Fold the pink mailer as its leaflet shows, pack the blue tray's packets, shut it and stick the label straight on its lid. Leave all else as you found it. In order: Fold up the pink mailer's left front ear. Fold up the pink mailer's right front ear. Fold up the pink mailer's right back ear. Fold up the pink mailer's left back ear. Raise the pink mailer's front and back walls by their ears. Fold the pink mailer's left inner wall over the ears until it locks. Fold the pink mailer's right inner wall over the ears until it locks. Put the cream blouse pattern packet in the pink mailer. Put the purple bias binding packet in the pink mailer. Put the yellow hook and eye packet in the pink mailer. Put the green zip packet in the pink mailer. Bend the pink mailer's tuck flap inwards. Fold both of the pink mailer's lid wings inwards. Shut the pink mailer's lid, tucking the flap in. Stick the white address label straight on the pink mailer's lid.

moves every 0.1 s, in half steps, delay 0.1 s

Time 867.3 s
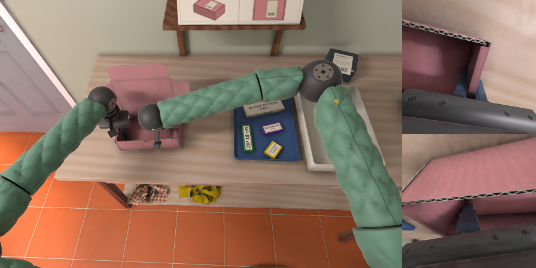C559 R467705386513589544401517496000e583628369 L418708378501600500400501496009e377636259

R535498501510498500500
R524496501 L496496497
hold
R510498502502500498500
hold
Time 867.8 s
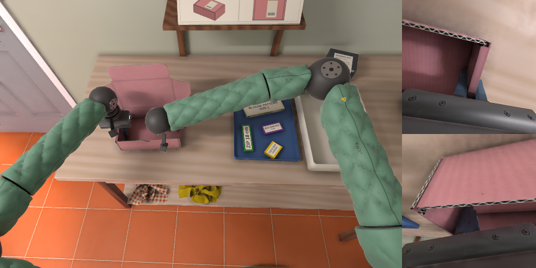C559 R471705386512587548401516496000e587627370 L418708378501600500400501496009e377636259

hold
R512498502
R514498503503500496500
R514502501513500498500
R512508500522498500500
R512522502519498498500e484506499
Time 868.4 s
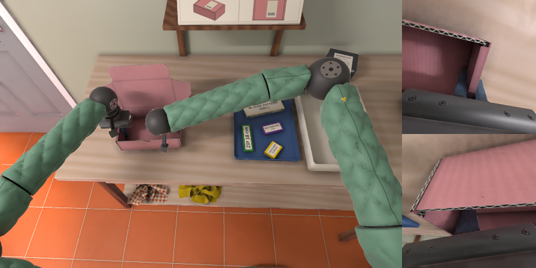C559 R471705386512585552401516496000e587627369 L419708378500600500400500497009e377636259

R512536502511498498500e484516501
R514538503
R514534503
hold
R511528504
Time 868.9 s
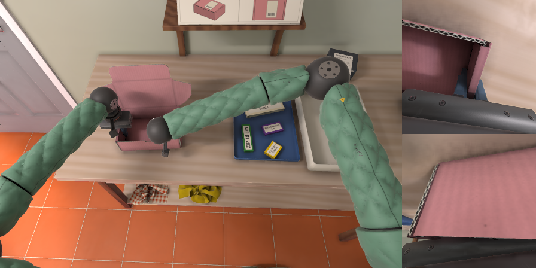C559 R471707386511581558402517496000e585626369 L419708377500600500400500496009e377636259

R505510505502502500500
R495492505498502502500
R481484504491502504500
R471480500485504505500
R472482496487502504500
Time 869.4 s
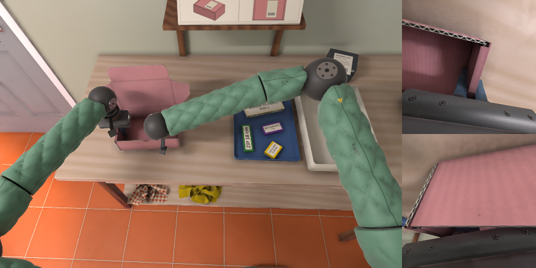C559 R469706386512584553401516496000e584627369 L417708378500600500400500496009e377636259

R482488496491502502500
R493492496
R500496498500500502500
hold
hold
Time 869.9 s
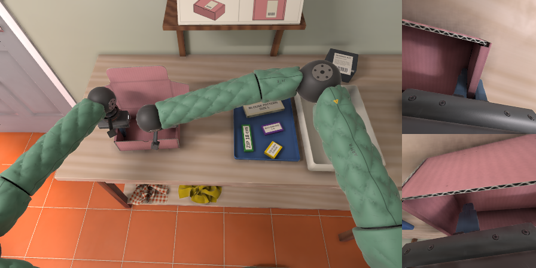C559 R464704386511588546401514496000e582629369 L417708378500600500400500496009e377636258

R472486498500500500540e461506492 L502486498500500500531
R448470494498500502540e444498485 L502468498
R462442478485500503540 L501432494
R498422469474500507540 L500408492e506476501
R528422471472494507540 L502404492502506498500e505472497
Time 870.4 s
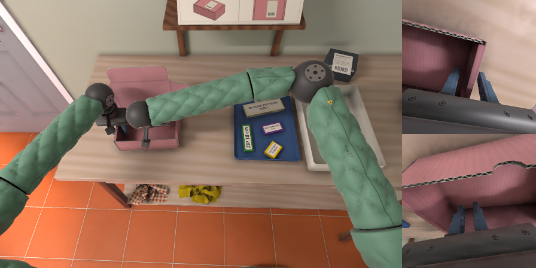C559 R457698384510590542401513496027e577626367 L417701377500600500400500496040e377633257

R550442475479484502540 L497418493505514495500e500484492
R567468483486474497523 L486446497508524491500
R580482487491468496500 L478464500511530488500
R587488491493466496500 L476472499513532488500
R589486491495464497500e586508509 L478470498513534488500
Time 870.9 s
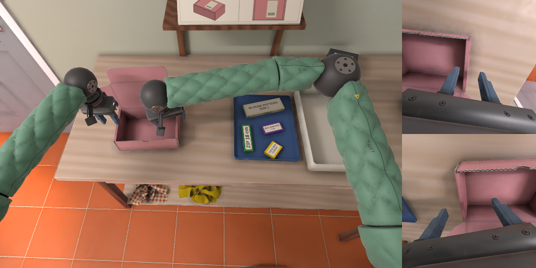C559 R473685378503597526404510473090e600625371 L413682376508599506402507516040e374630250

R591486492495464495500e587506505 L480466496513534488500
R587488493495466495500e581514504 L480466496513534488500
R583492504493466495500e577520503 L478468498513534488500
R578496518493464495500e573522500 L478470498513534486500
R575498525495464497500e570522498 L478472498513534486500
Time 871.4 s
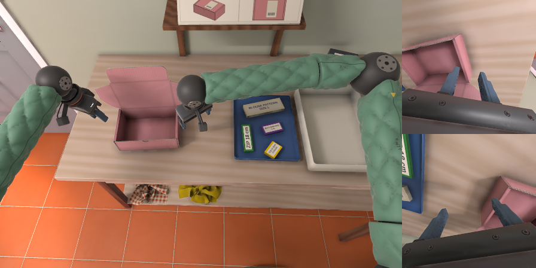C559 R494682377499598522417512445090e621625371 L407674376521597513412513545040e371633245

R572500529495464497500 L478470496513534488500
R569498532495466495500 L480466496513532488500
R569498532495466495500 L480468496511532488500e503510515
R571498531495466495500 L481470502513534488500e506508522
R573500531493466495500 L486470511513534488500
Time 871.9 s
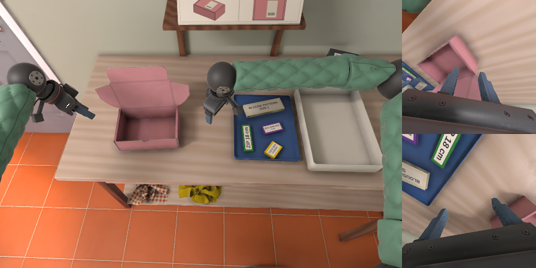C559 R513682385496599516441511420090e642630369 L401667375538592514433517572040e370637242

R571500532493464496500 L490472520513534488500
R571500532495464497500e549518487 L494474531513534488500
R571498530495466495500 L498478540513534488500
R571496531495466495500 L501476547513534488500
R569498530495464497500 L504482550513532488500
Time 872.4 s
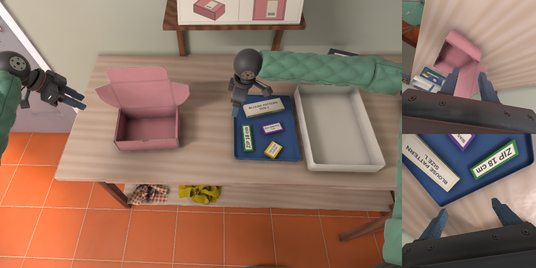C559 R533683394496600509472507404090e659634365 L398660383552585510462513592040e373639252

R571498532495464497500e537516487 L506488550511532488500e547506591
R571498531495466495500e535512487 L509500545510528490500
R569498530495466495500e531514488 L514508542510524492500
R564498527496468497500e527514489 L512510531507518493500
R555498523496474497500 L511504518505512497500
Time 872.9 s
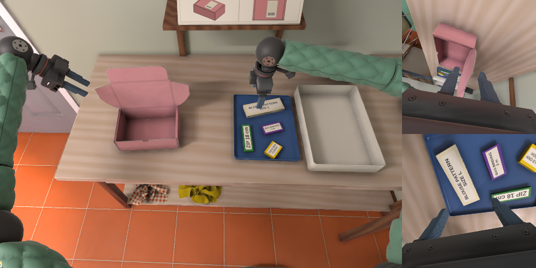C559 R551683403498600502505502400090e672638360 L399659396563578502490505599040e382641271

R540496516496482497500 L505500507502506498500
R525496509498488498500
R511498504500494498500
R504498499
hold
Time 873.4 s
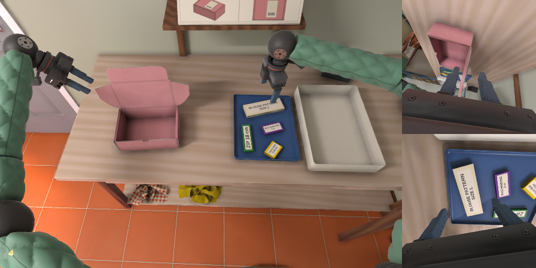C559 R561683408500600500521500402090e677639357 L400660399564577500496504600040e385642275

hold
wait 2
L501496496
R498498498 L499496496
hold
hold
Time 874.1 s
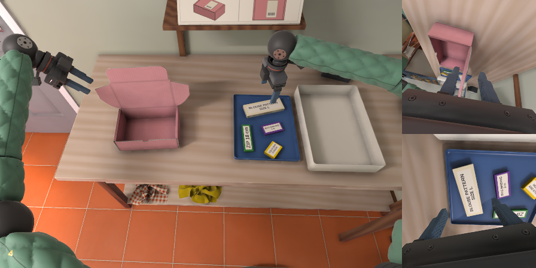C559 R560683408500600500521500402090e677639357 L400660399564577500496504600040e385642275

hold
R501530496500498500487 L515510497502500500500
R499564496 L525524497
R499580496500498500500e490534510 L529530498502500500500
R498572498e492532509 L529526500504502499500
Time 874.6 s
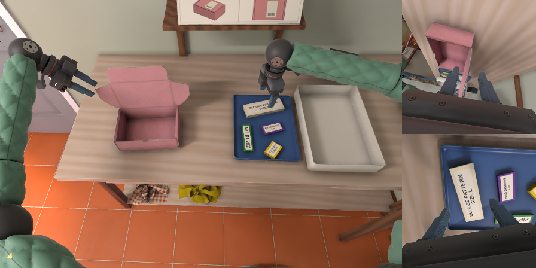C559 R560693407500600500522500402077e677643358 L403664398564577500496503600040e384643274

R501554496e490526508 L529526498504502499500
R503538496 L527524497
R500530498 L517512497502500500500
R500530498
R500518498
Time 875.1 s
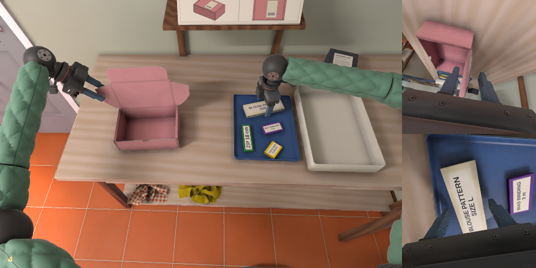C559 R560707407500600500522500403077e677649358 L409670398564577502497500600040e382647272

hold
hold
R500496498500500500478
hold
hold
hold
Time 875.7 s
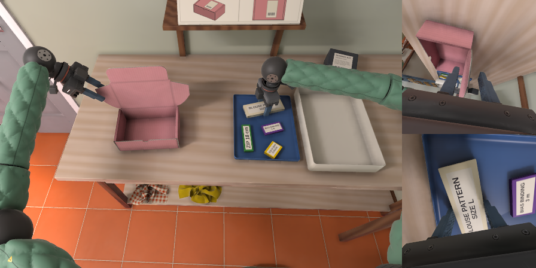C559 R560708407500600500522500403057e677649358 L409670399564577502497500600040e382647272

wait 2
R502470498 L500496498500500500460
R500440498
R495416497e482470507
R485408491e476466509
R467414483500502500500e460466517 L501498496
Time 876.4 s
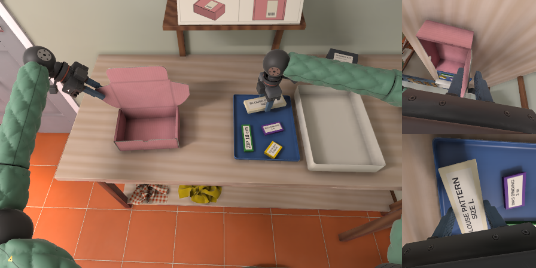C559 R560698407500600500522500403057e677645358 L409670399564577502497500600012e382647272

R448432473500504500500e449474522
R429458466500504500500e435480528
R414482458500506500500e426490532
R411494458500506500500e420494533
R409496457500506500500e418492531
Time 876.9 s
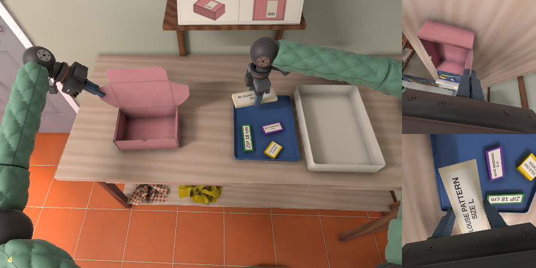C559 R544683400500600500519500402057e665637363 L409670398565576501497500600002e382647272

R407496455500506502500e413494530
R407496455500506502500e411498527
R409496455500506500500e409500525
R409496455500508500500e404496522
R409496455500508500500e407496518
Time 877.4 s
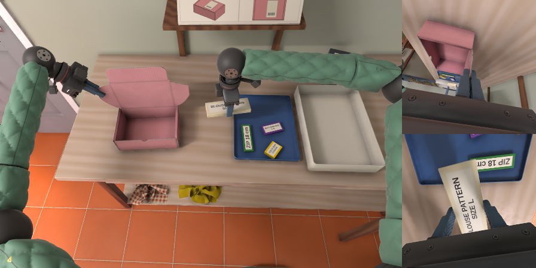C559 R518683388500600500513500401057e643634369 L409670398565576502497500600002e382647272

R409494457500506502500e407496514
R412496460500506502500
R409496464502506500500
R407498475502504500500
R403498487500504502500e394502501
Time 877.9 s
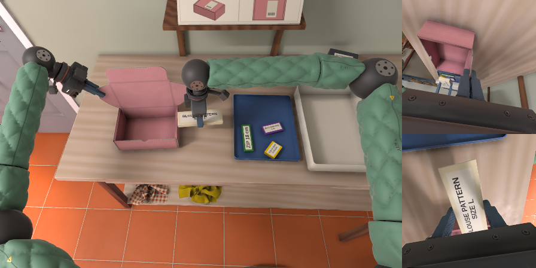C559 R493682377500600500507500400057e619631373 L409670398565576502497500600002e382647272

R405500497
R404500503
R401500505500502500500
R403500505e389512484
R407506506502502502500e396512481
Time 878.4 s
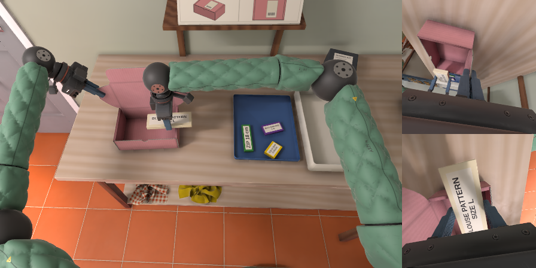C559 R465683376501600499504499400057e591631371 L409670398565576501497500600002e382647272

R419516506
R444542507
R470566508
R490584508e475552501
R500588508
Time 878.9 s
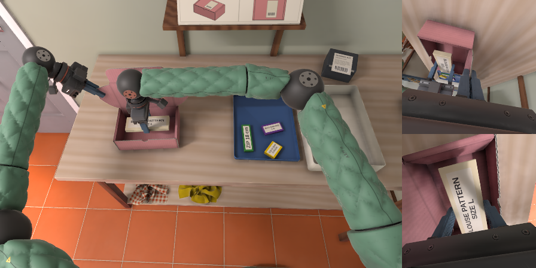C559 R445695378500600499503499400057e572639368 L409670398565576501497500600002e382647272

R503560505
R504526501
R502510498
R502508498
R502504498
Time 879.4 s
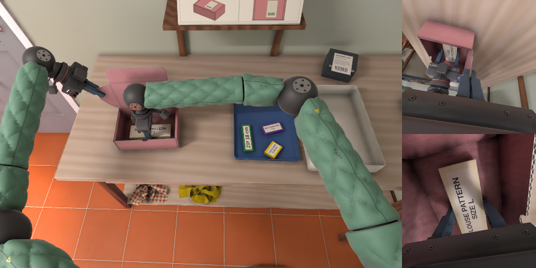C559 R445707379500600500503500400057e572644369 L409670398565576502497500600002e382647272

hold
hold
hold
R502498498500502500519
hold
R502498498500500500500
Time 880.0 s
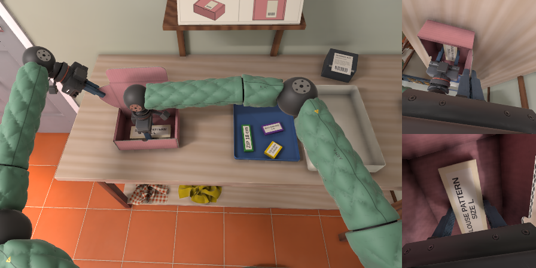C559 R445708379500600500502500400061e572644369 L409670398565576501497500600002e382647272

hold
R502494500
R502492500
R502482498
R503448495
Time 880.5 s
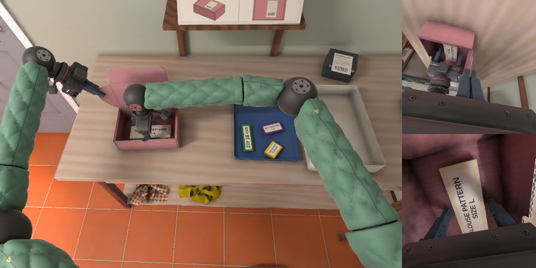C559 R445707380500600500503500400076e572644369 L409670398565576501497500600002e382647272

R504414491e489464492
R508402489e494454491
R516410491
R540432492
R567458493500498500500
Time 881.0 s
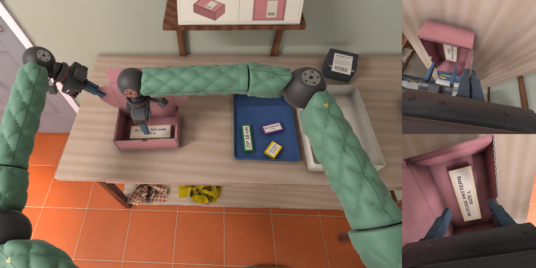C559 R448687378500600500503500400076e574634368 L409670398565576502497500600002e382647272

R589478493
R599488493500498500500e582502516
R604494492e587500513
R602494492498498498500e584506510
R599496493498496498500e584512509
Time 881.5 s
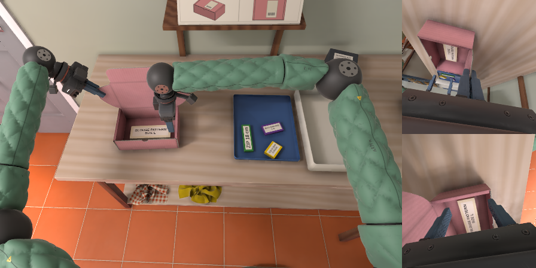C559 R472683376499600501504501400076e597630372 L409670398564576501497500600002e382647272

R603496494e589512505
R602496498500496500500e587512501
R606496503500494500500e592514498
R605498507498494500500e587516495
R602500508498494500500e587518491
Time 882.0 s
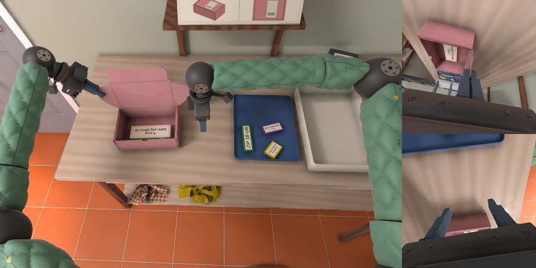C559 R500682376499600500509501400076e624631372 L409670398564576502497500600002e382647272

R600500508500492500500e582518488
R600498508500492498500e585516484
R602498510500492498500e587518481
R602498510500492500500e586520476
R602498508498494500500e583520474
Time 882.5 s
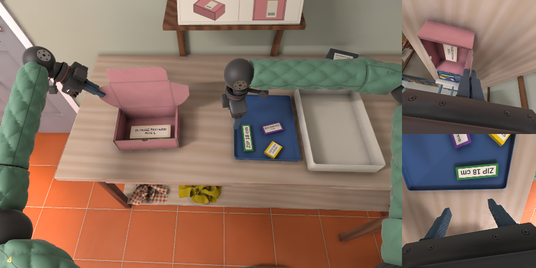C559 R528683378500600501516501401076e651634367 L409670398565576502497500600002e382647272

R602498508498494500500e584520470
R602500508500492500500e584522466
R602500508500492500500e579520463
R590498508500494498500
R574498507500496498500
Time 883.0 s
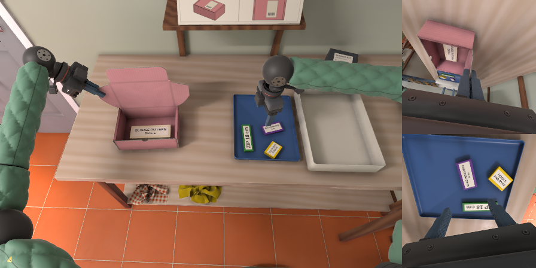C559 R556683381499600500523500403076e677638357 L409670398564577502497500600002e382647272

R553498502500496500500
R535498501
R516498501
hold
hold
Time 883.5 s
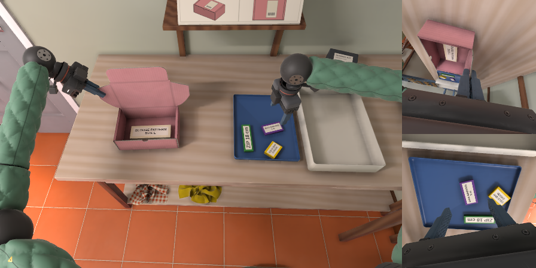C559 R566683382499600500525500403076e688641350 L409670398564577501497500600002e382647272

hold
R501530496500500500486
R499564496e492524509
R501578496e492530509
R501572496e492532509
R501558496e490526508
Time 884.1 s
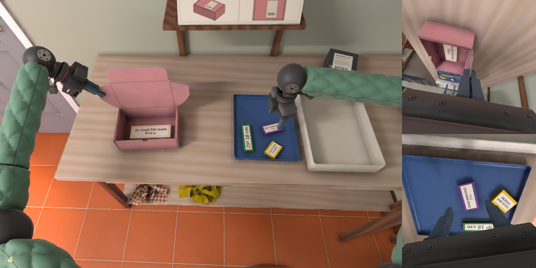C559 R566695382500600500525500403062e688644351 L409670398564577501497500600002e382647272

R500540498
R500532498
R500528498
R500516500
hold
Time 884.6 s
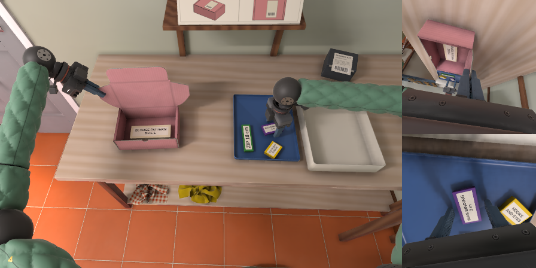C559 R566707382500600500525500403062e689649351 L409670398564577501497500600002e382647272

hold
hold
R500496498500500500478
hold
hold
R500498498
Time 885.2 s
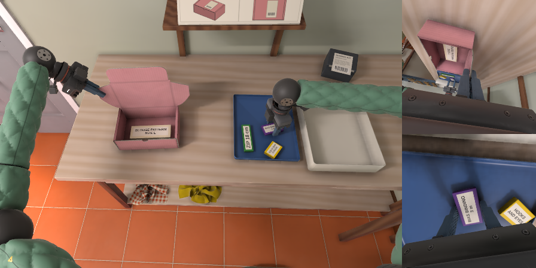C559 R566708382500600500525500403043e689650351 L409670398564577501497500600002e382647272

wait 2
R500470498
R498438498
R493414496e482470509
R482408496e473460513
R460414494500502500500
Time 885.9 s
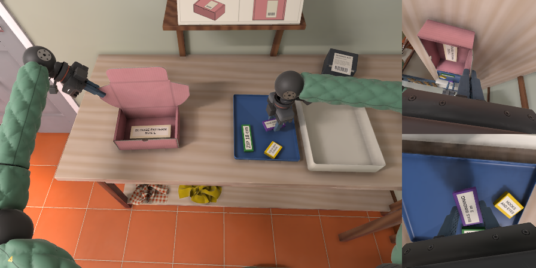C559 R565697382500600500525500403042e688646351 L409670398564577501497500600002e382647272

R436432491500504500500
R414460491500506498500
R402484491500508500500e400482549
R396494489500508500500e395486548
R394496487500508500500e395490544
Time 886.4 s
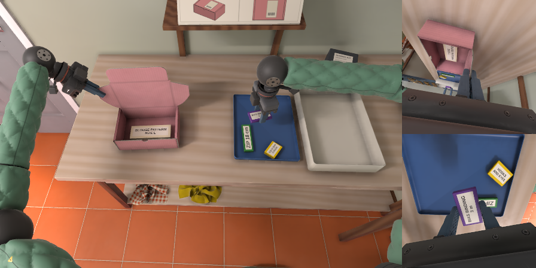C559 R546683380500600500521500402042e671637360 L409670398565576501497500600002e382648272

R394498487502508502500e392494540
R398496488502508502500e398494533
R400496488500508500500e392496530
R398496490500508500500e391498525
R396496490500508502500e390498521
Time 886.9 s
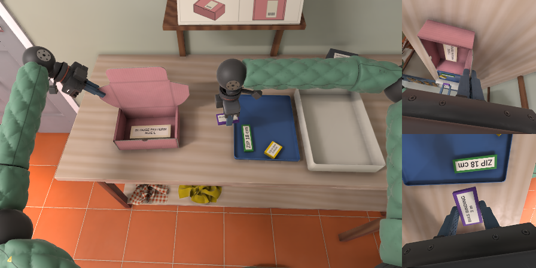C559 R517682377500600500513500401042e643633369 L409670398565576502497500600002e382647272

R398496490502508502500
R398496490502508500500
R400498492500508500500e391504507
R398498498e389504502
R398498502502502502500e390508499
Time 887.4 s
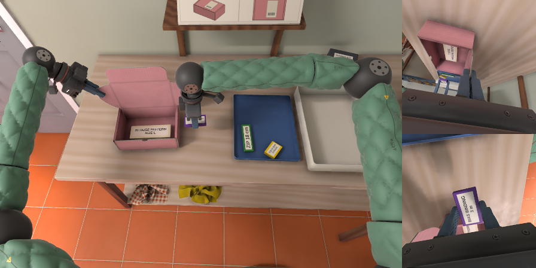C559 R488682375501600500505500400042e614630373 L409670398565576502497500600002e382647272

R397500504502502502500e389510494
R397500504e386514490
R399500504500502500500e385516485
R399500506e384514479
R401502507502502502500
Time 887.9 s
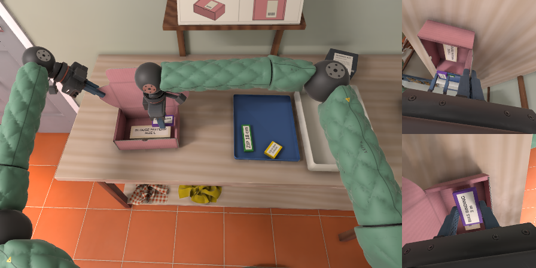C559 R456683376501600499503499400042e580630369 L408670398565576502497500600002e382647272

R403506505502502502500
R423524507
R445544508
R473572511e457548491
R494584511e476552499
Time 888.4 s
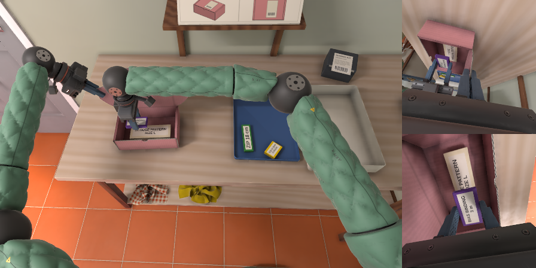C559 R435691378500600499502499400042e561637364 L409670398565576502497500600002e382647272

R503560507
R504530501
R502510498
R502508498
R502504498
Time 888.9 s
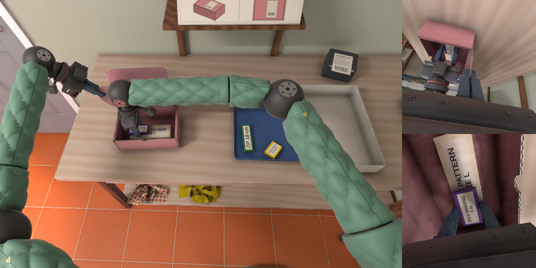C559 R434703380500600500502500400042e561642365 L409670398565576502497500600002e382647272

hold
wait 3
R504498499
hold
hold
hold
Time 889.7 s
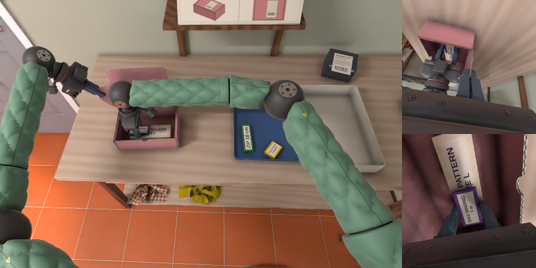C559 R435704380500600500502500400042e561643365 L409670398564576502497500600002e382647272

R504498499500502500534
hold
R502498498500500500500
hold
hold
hold
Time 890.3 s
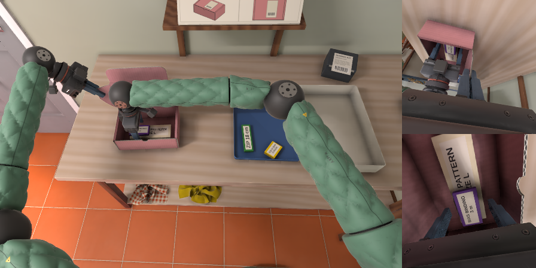C559 R435704380500600500501500400076e561643365 L409670398565576502497500600002e382647272

R502494498
R502490500
R503466496
R504426493e488470489
R512406490
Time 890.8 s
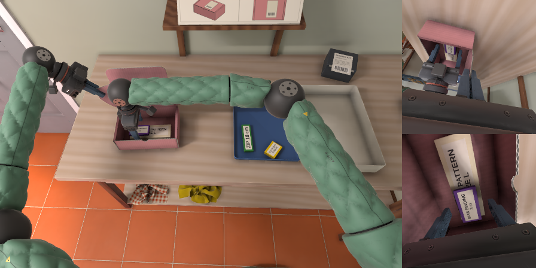C559 R435700379500600500501500400076e561642365 L409670398565576501497500600002e382647272

R527412487500504500500
R553440490500508500500
R579468491500514500500e564486519
R599484493500518500500
R605492492500518500500
